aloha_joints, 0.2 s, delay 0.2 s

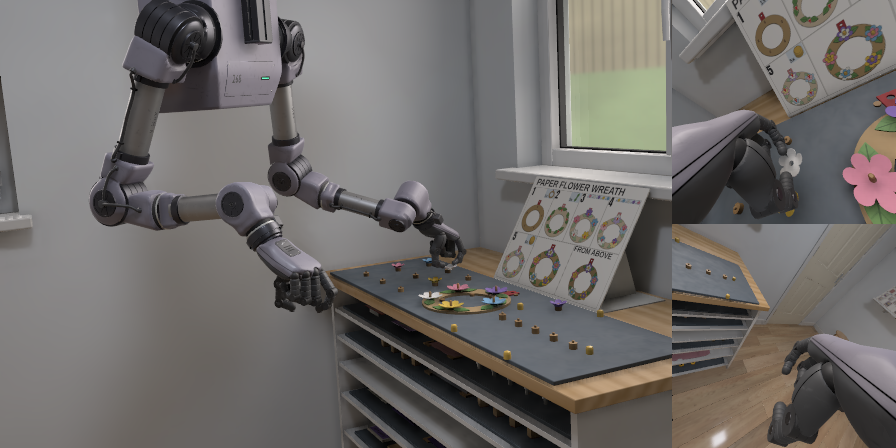R joints -31 1 125 -5 -58 11, 305 -290 149, 0 0 -100, 99 -15 0, 22, tips 15 21 109, 23 73 110, 5 43 74, -11 40 66, -27 37 59. L joints -14 17 87 -21 -60 77, 352 471 58, 0 0 -100, -46 -89 0, 11, tips 15 -28 108, 22 -64 109, 5 -44 68, -11 -41 61, -27 -39 55. Torso joints 654. Base. Camera 904 -1498 519, -40 90 -16, 92 39 -7
[-0.238, 0.294, 1.526, -0.360, -1.051, 1.349, 0.12, 0.015, -0.028, 0.108, 0.022, -0.064, 0.109, 0.005, -0.044, 0.068, -0.011, -0.041, 0.061, -0.027, -0.039, 0.055, -0.540, 0.023, 2.180, -0.094, -1.004, 0.190, 0.23, 0.015, 0.021, 0.109, 0.023, 0.073, 0.110, 0.005, 0.043, 0.074, -0.011, 0.040, 0.066, -0.027, 0.037, 0.059, 0.654, 0.000, 0.000, 0.000]

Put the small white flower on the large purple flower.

[0.039, 0.106, 1.301, -0.545, -1.147, 1.391, 0.09, 0.016, -0.029, 0.108, 0.023, -0.063, 0.109, 0.005, -0.044, 0.068, -0.011, -0.041, 0.062, -0.027, -0.039, 0.055, -0.541, 0.025, 2.181, -0.090, -1.005, 0.190, 0.23, 0.015, 0.021, 0.109, 0.023, 0.072, 0.110, 0.005, 0.043, 0.074, -0.011, 0.040, 0.065, -0.027, 0.038, 0.059, 0.654, 0.000, 0.000, 0.000]
